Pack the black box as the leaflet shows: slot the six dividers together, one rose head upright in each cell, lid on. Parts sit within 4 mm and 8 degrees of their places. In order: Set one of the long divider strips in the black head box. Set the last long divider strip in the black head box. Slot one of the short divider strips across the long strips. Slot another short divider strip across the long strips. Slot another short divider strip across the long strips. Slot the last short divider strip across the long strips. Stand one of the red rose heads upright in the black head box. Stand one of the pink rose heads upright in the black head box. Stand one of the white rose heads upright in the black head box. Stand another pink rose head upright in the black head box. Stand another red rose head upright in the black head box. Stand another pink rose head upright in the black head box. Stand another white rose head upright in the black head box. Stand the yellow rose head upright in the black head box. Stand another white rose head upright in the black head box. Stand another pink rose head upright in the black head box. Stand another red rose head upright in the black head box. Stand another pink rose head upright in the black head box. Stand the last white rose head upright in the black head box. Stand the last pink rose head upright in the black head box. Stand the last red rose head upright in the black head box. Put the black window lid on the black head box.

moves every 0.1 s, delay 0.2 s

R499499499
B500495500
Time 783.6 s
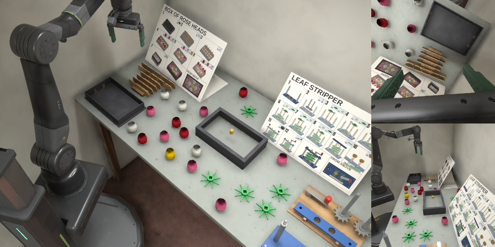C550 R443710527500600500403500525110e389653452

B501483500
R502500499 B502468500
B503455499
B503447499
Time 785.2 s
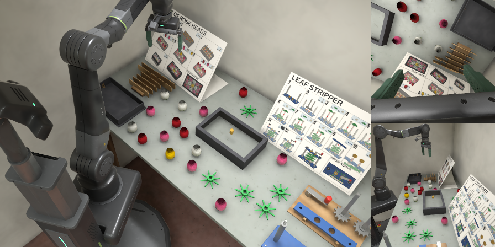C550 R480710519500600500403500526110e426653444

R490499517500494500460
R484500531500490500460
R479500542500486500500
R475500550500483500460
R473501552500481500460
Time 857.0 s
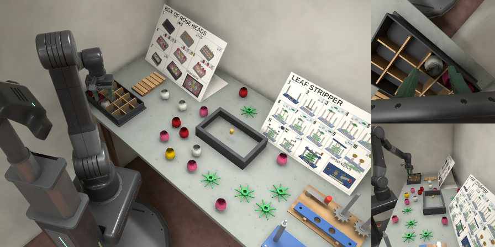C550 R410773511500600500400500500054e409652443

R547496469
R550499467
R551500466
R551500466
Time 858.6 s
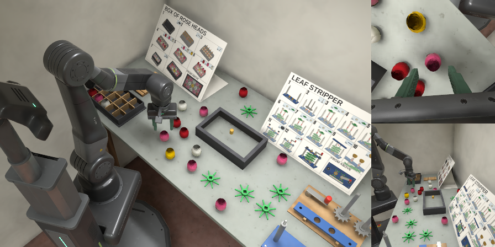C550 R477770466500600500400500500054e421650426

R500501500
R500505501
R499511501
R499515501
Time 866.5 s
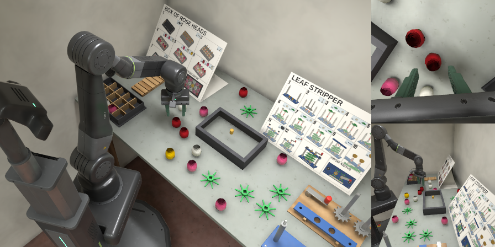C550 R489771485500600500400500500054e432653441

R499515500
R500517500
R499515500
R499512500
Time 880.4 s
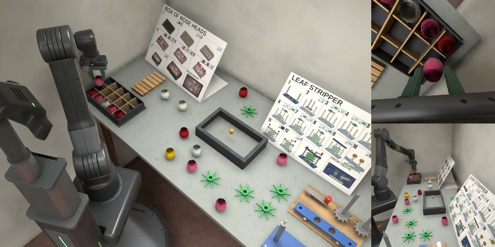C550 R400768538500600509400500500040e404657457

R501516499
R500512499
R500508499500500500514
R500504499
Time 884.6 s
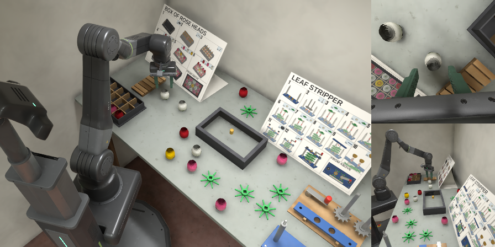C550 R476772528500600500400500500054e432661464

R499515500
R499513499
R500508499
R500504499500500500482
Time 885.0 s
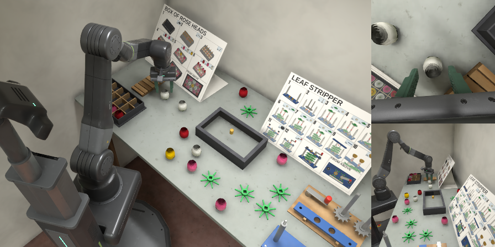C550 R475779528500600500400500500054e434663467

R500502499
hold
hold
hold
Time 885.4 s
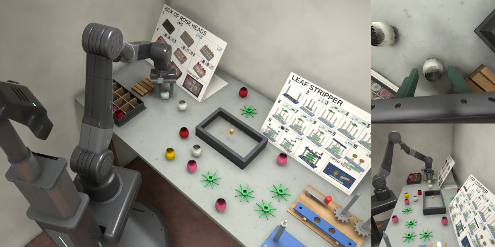C550 R476781528500600500400500500054e434664469

hold
R499499499501500500495
R499496499
R499493499
R500489500
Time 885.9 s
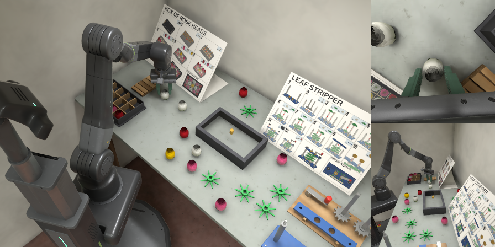C550 R475781528500600500400500500041e434664469

R499485500
R495474499
R489466499
R476469499
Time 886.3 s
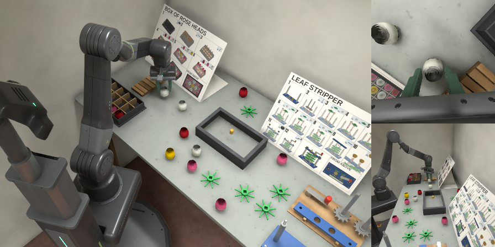C550 R475776528500600500400500500041e433663466

R461480500
R449490500
R442496500
R439499500
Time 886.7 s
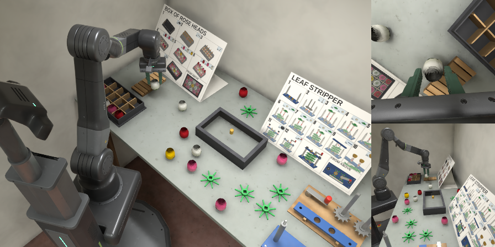C550 R462764528501600501400501500041e426658459

R439500499
R439500499
R439500500
R443500500
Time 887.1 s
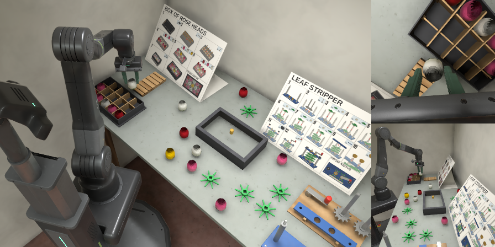C550 R436764529501600500400501500041e417655454

R449501500
R463504500
R477506500
R489504500
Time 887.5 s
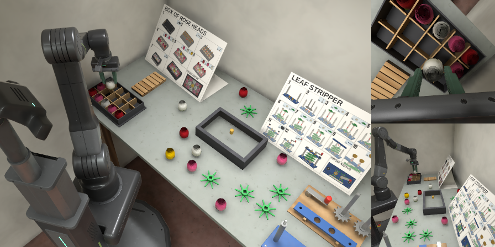C550 R413765529501600500400501500041e409655452

hold
hold
hold
hold
hold
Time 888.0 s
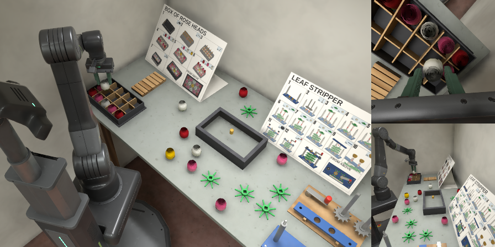C550 R408766529500600500400500500041e407655453

R501500499
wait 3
R501505500
R501512500
R500516499
R500518499
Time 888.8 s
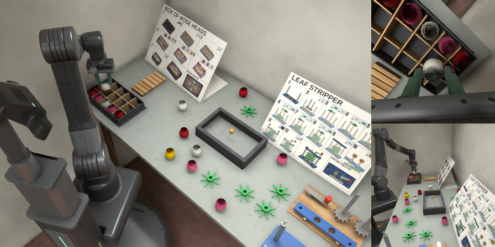C550 R409768529500600500400500500041e407655453

R500518500
R501516499
R501512499
R500508499500500500513
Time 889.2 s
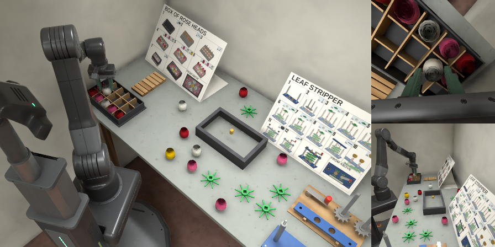C550 R409776529500600500400500500041e406657458

R500504499
hold
hold
hold
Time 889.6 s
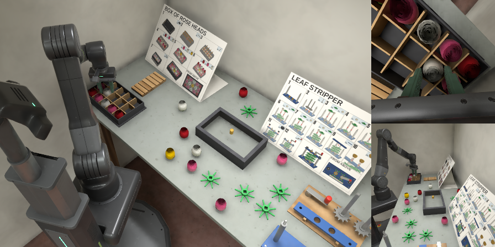C550 R409779529500600500400500500042e406658461

hold
R500498499
R500492499
R501483499
R506475494
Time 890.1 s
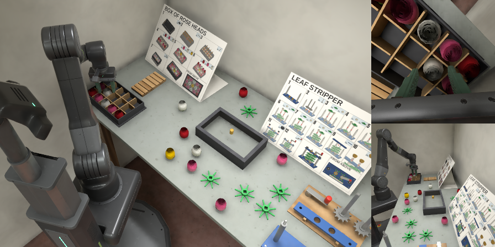C550 R409778529500600500400500500054e406658460

R512471486
R523478473
R534488462
R540496455
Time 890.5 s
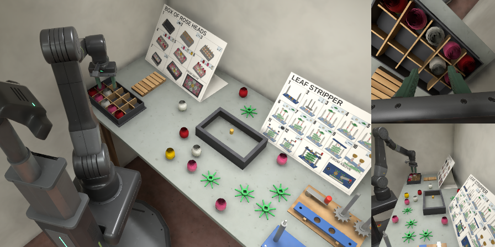C550 R412768525500600500400500500054e408655452

R541499452
R542500452
R543500452
R543500452
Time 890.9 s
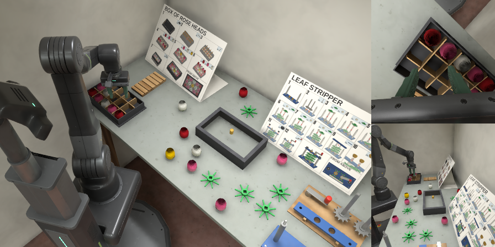C550 R427766508500600501400500500054e413651436

R542500452
R542500453
R542500453
R543500453
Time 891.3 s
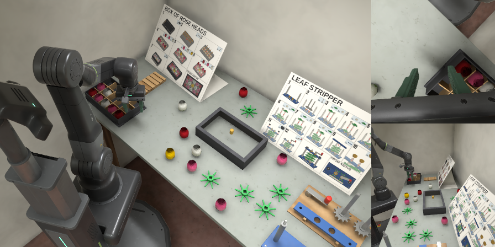C550 R447766485499600501400499500054e415650422

R543500452
R543500453
R542500453
R540502455
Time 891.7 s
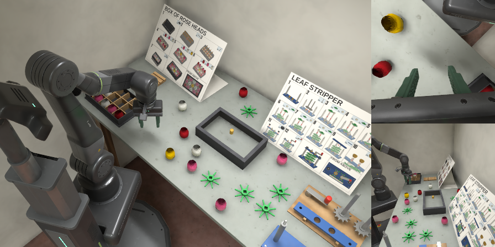C550 R463766466499600501400499500054e412650416

R537504460
R527508472
R515511484
R506508493
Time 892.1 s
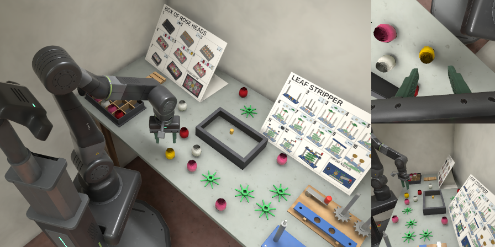C550 R481768446500600501400500500054e414650419

R502503498
hold
hold
hold
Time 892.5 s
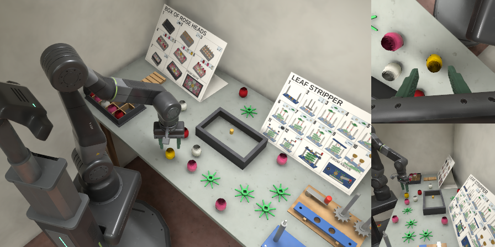C550 R484770443500600500400500500054e418650421

hold
R499500501
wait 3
R499506502
R498512503
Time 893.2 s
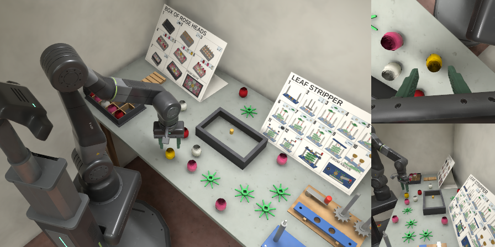C550 R484770443500600500400500500054e418650421

R498515503
R499516501
R499516500
R499513500
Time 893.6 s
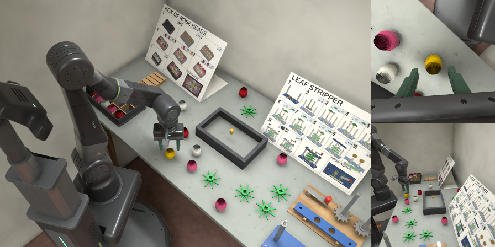C550 R483776444500600500400500500054e422650424

R500508500
R500505500500500500482
hold
R499501500
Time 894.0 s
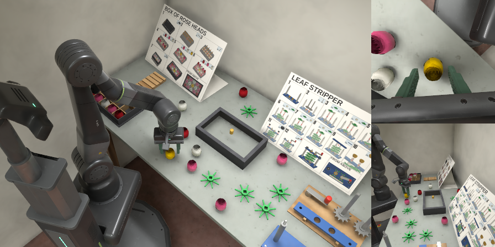C550 R483780444500600500400500500054e427651427

hold
hold
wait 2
R499497500
R499493500
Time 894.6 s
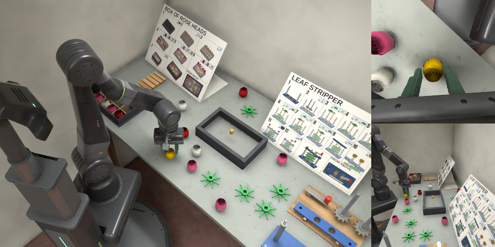C550 R483781444500600500400500500040e427651427

R500489500
R499486501
R497476503
R494467507
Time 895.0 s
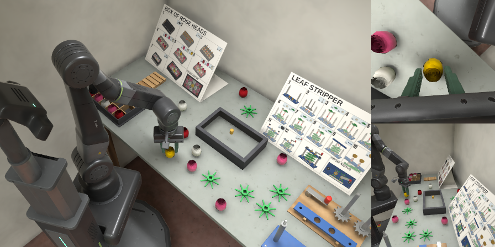C550 R483778444500600500400500500040e425650426

R485470516
R477479527
R469490536
R463497542
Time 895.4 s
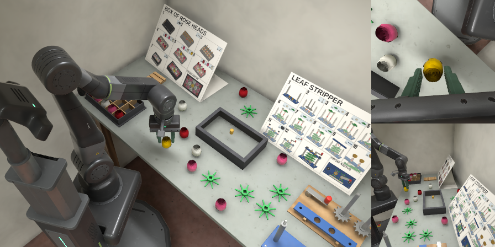C550 R480767447501600500400501500040e414650419

R461500544
R461500544
R461501545
R460501545
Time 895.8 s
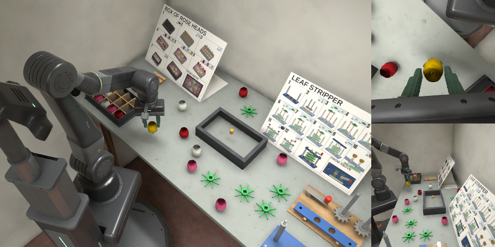C550 R463764467501600499400501500040e411650415

R460501545
R461500545
R461501544
R461501544
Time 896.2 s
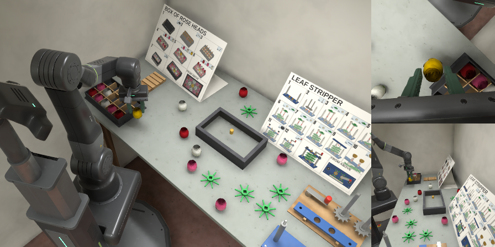C550 R447764486501600499400501500040e414650419

R461501545
R461501545
R464501541
R468502536
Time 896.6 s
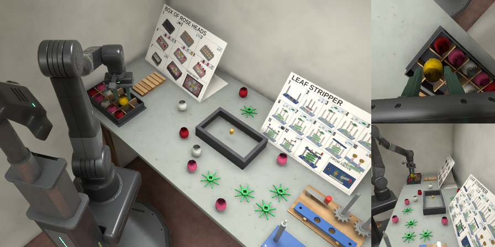C550 R430764506501600500400501500040e414650431

R477505526
R486506517
R494504508
R498502502
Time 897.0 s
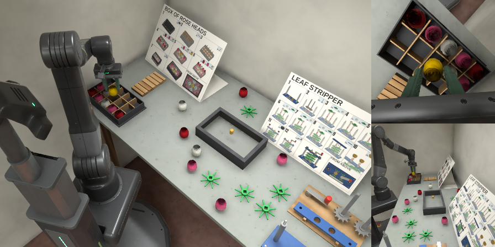C550 R418765520500600500400500500040e411653444

hold
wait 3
R501499498
hold
hold
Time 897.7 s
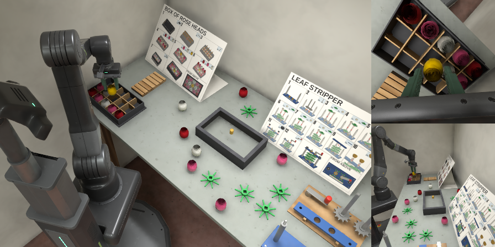C550 R417766521500600500400500500040e411653446

hold
R500506499
R500512499
R500517499
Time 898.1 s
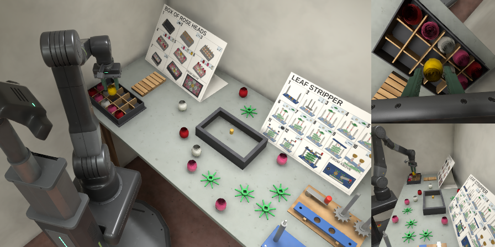C550 R417766521500600500400500500040e411653446

R501518500
R501518500
R500516499
R500513499
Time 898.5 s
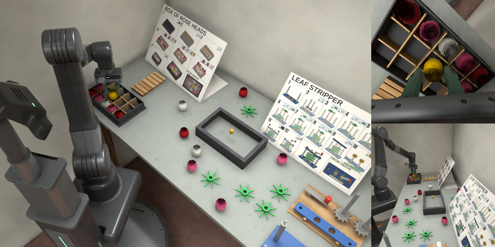C550 R418774521500600500400500500040e410654451

R500508499500500500514
R500504499
hold
hold
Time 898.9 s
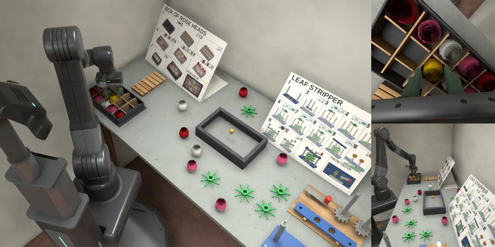C550 R418779520500600500400500500040e410656455

hold
hold
R500498499
R500491499
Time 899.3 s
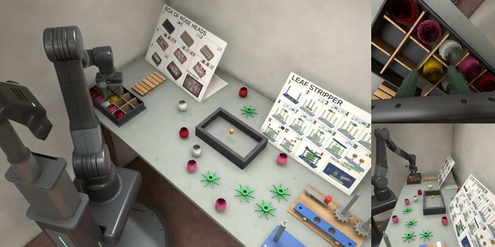C550 R417779521500600500400500500054e409656455

R502483499
R507476499
R515472498
R530479495
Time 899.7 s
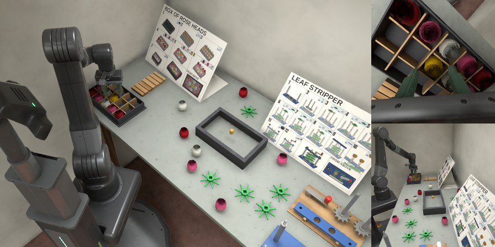C550 R418774520500600500400500500054e410655452

R545488494
R554495493
R557498492
R558500492
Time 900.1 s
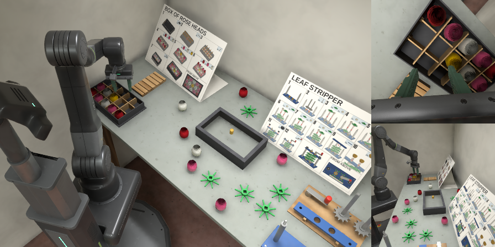C550 R430767519500600500400500500054e414653446

R559500492
R559500492
R559500492
R559500492
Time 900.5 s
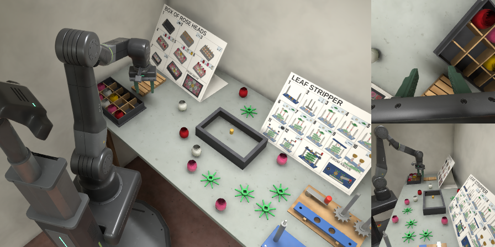C550 R455766515499600500400499500054e422654448

R558501492
R554502493
R547504494
R532509495
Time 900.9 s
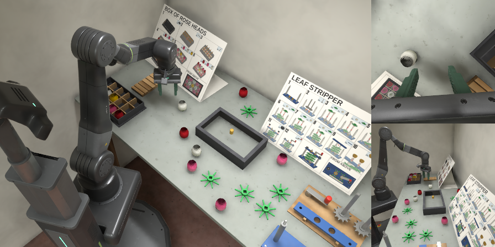C550 R484767511499600500400499500054e432656452

R518511497
R507507499
hold
hold
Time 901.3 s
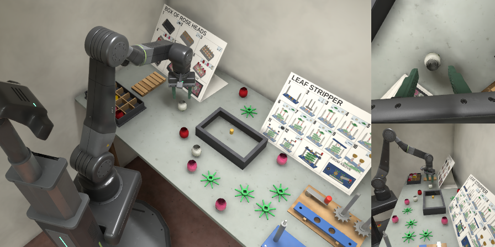C550 R496770509500600500400500500054e440660457

hold
hold
hold
R498499499
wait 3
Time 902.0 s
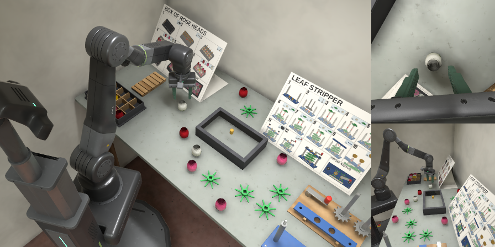C550 R496770509500600500400500500054e440660457

R499505500
R499511500
R499515499
R500516499
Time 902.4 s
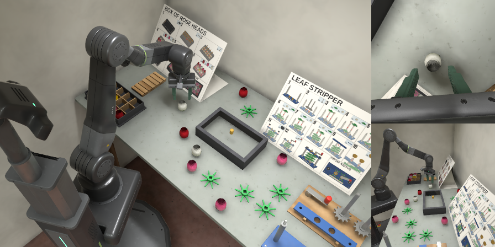C550 R496772510500600500400500500054e440660457

R500515499
R499513500
R499508499
R499505499501500500482
